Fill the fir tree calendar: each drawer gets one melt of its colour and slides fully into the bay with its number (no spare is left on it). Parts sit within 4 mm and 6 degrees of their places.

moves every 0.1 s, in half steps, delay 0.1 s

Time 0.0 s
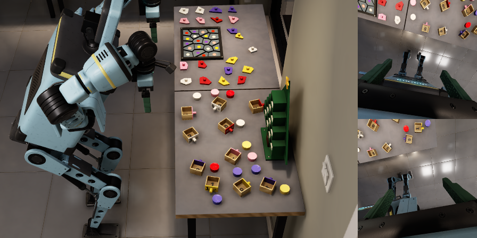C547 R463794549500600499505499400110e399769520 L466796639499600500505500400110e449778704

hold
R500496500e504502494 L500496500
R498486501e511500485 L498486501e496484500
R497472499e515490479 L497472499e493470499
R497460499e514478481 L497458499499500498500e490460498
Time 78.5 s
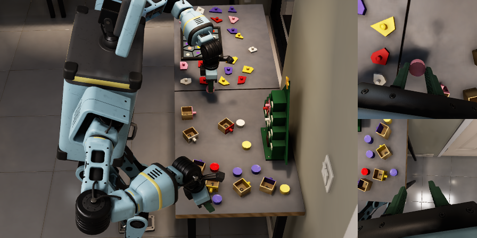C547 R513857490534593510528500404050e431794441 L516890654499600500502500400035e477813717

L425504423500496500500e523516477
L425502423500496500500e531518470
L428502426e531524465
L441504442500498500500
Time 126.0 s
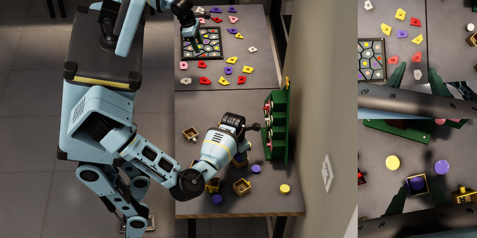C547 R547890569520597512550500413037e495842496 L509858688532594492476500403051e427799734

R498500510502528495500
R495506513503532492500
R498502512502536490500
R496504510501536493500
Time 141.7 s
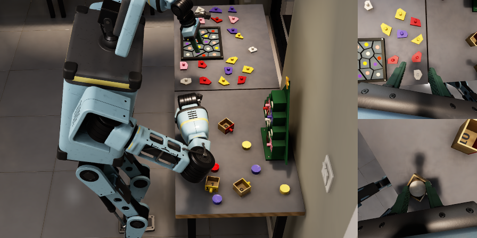C547 R499895602505598521597500477040e503837513 L509858688532594492476500403051e427799734

hold
hold
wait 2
R500488500502498499500
R501478497502494499484
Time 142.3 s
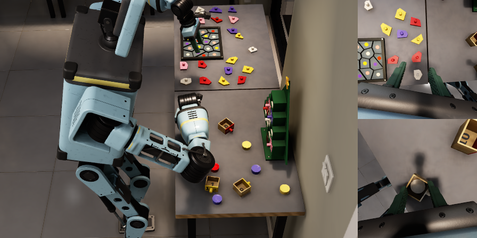C547 R499894602505597522598500478045e503837513 L509858688532594492476500403051e427799734

R506484493506486498500
R509496490512478497500
R511502485514472498500
R510504483515468500500
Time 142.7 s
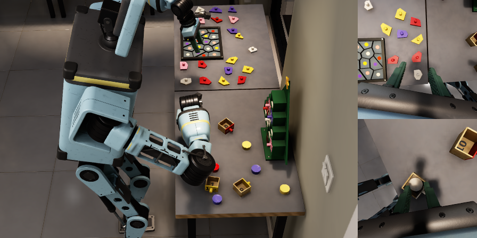C547 R500892600503596529600499493029e503835507 L509858688532594492476500403051e427799734

R511504485517466499500
R511504485518466501500
R510504483516466502500e495486461
R510502483516468502500e494486466
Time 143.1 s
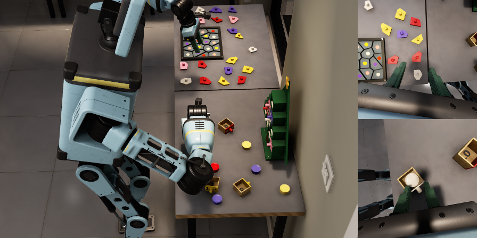C547 R502893596493591540598499519029e501833497 L509858688532594492476500403051e427799734

R509502481517468504500
R508504482516466506500
R508506482516466506500
R508502482516468506500
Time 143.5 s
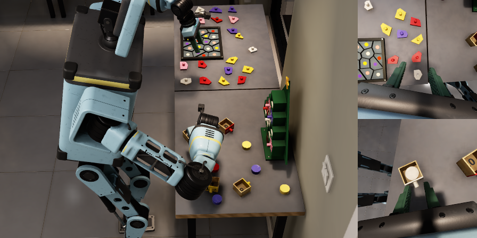C547 R504894592479586547591499542029e499832492 L509858688532594492476500403051e427799734

R505502485511474506500
R504502490508482503500
hold
hold
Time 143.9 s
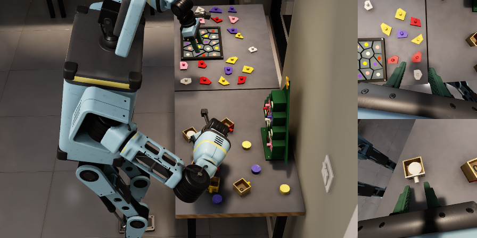C547 R506894590470582549584498554029e498833491 L509858688532594492476500403051e427799734

hold
R492516508
R487532516498498501500
R486536519
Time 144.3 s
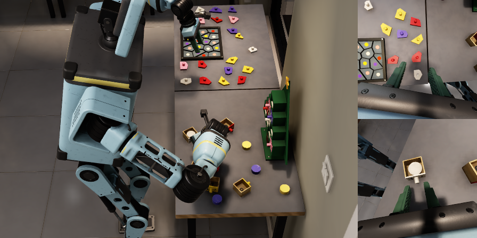C547 R504897591470582548584499554029e498835493 L509858688532594492476500403051e427799734

R490528517
R493518509
hold
hold
